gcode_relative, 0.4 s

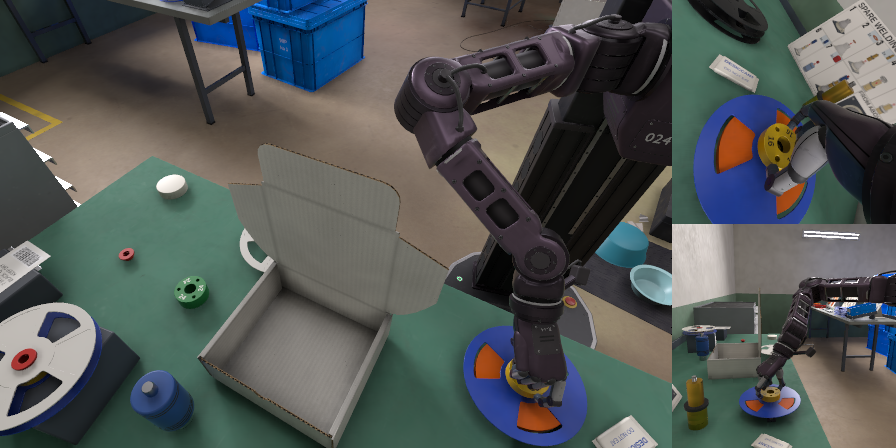R 499 -191 47, 2 -2 -100, 94 35 1, 35, tips 13 7 95, 13 71 96, 5 38 52, -8 35 47, -18 35 43. Base. Camera 766 -408 617, -64 -19 -74, -27 96 -1

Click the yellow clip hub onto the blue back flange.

G91 G1 X1.5 Y-0.9 Z-1.3 A0.0 B0.0 C0.0 S20.3
